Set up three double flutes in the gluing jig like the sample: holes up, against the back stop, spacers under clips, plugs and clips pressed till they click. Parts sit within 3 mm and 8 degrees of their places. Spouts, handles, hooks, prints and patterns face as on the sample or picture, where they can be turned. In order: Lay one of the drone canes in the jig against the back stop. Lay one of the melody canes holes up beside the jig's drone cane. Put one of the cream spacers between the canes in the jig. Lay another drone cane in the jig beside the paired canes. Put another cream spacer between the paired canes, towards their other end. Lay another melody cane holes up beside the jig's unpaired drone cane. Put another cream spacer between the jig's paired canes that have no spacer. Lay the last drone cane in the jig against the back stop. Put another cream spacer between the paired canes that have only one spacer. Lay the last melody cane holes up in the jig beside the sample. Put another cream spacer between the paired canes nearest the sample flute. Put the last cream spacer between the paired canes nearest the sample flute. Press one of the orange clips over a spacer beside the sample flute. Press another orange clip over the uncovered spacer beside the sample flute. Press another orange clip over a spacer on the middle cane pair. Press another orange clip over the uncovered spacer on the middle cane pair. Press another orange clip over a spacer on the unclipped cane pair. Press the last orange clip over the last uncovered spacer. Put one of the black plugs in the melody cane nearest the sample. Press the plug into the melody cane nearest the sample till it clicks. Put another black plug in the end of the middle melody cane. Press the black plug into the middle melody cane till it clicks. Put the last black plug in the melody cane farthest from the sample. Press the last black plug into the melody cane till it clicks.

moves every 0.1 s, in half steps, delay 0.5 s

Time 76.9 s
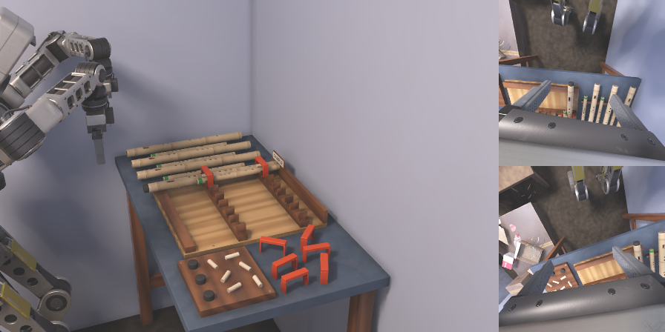C526 R399660606500600500477500597110e375617539 L388664676500600500477500597110e343621731

hold
B500500496
B501500486
B503500473
R500500498 B505500459
L502500498 B506500447
R500500498 B506500438
L500500498 B507499431
B507499427
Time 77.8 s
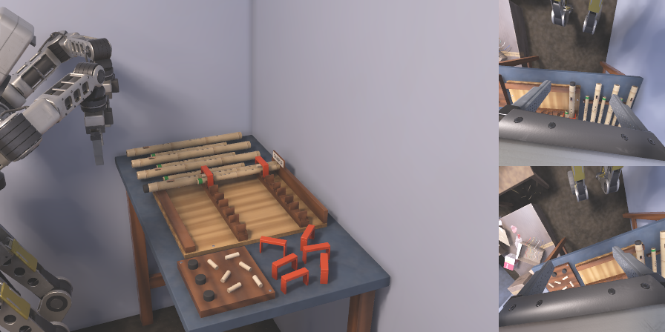C526 R398660604500600500479500598110e374617538 L388664675500600500479500598110e345621731

R500500498 L500500498 B507499425
B507500426
R498500500 B507500429
B507500436
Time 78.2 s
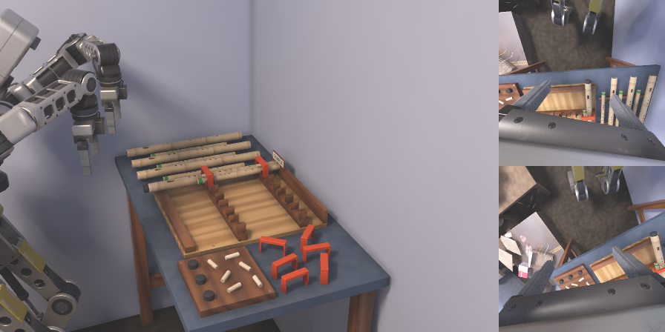C526 R396660588500600500496500600110e362617528 L398664659500600500496500600110e362621723

B506499445
B505500455
R500500502 L500500502 B503500467
R502500502 B502500481
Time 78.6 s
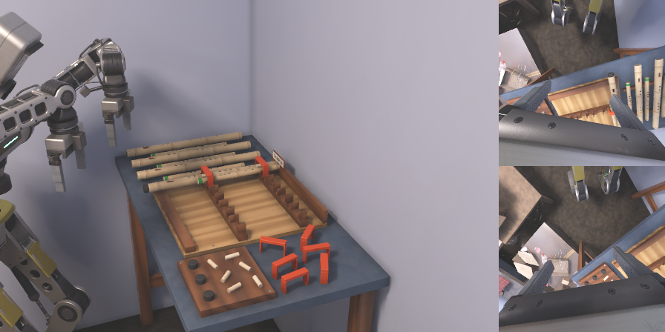C526 R389660570500600500516500599110e341617517 L405664639500600500516500599110e385621707

R502500502 B502500494
L500500502 B510500500
R502500502 B522500501
B536500500
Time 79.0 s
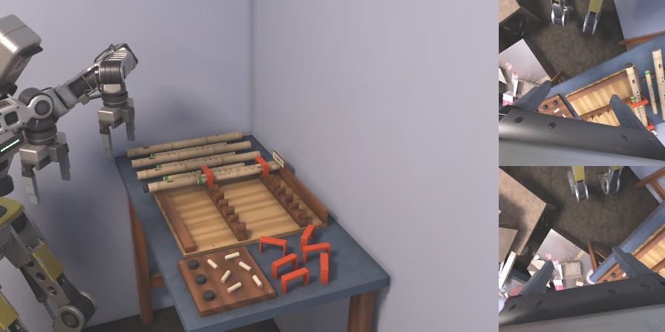C526 R380660555500600500533500594110e325617512 L409664620500600500534500594110e400621692

B548500500
B556500500
B561500500
B563500499
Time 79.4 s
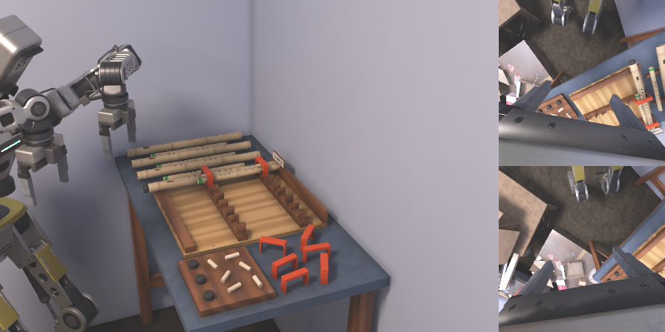C526 R379660553500600500535500594110e323617511 L410663618500600500536500593110e404621688

B562500499
B558500500
B551500500
B541500500
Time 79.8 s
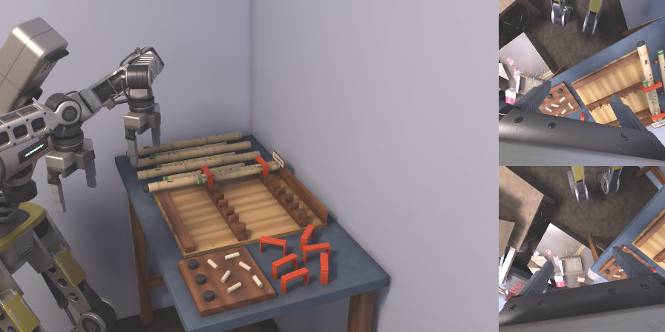C526 R401660545500600500535500594110e341617504 L431664610500600500535500594110e422621682

B529500500
B516500500
B505500502
B501500509
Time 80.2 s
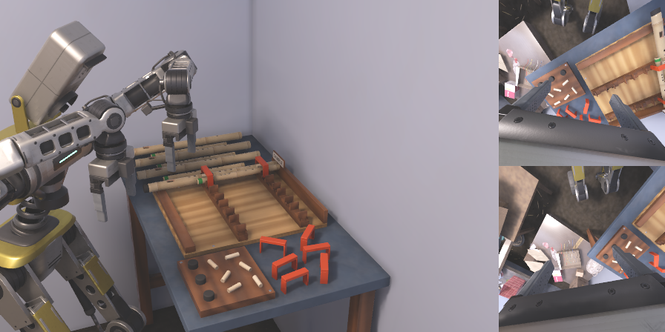C526 R426660536500600500535500594110e366617494 L456664600500600500535500593110e447621672

B502500520
B505500531
B506500542
L502500502 B508500551
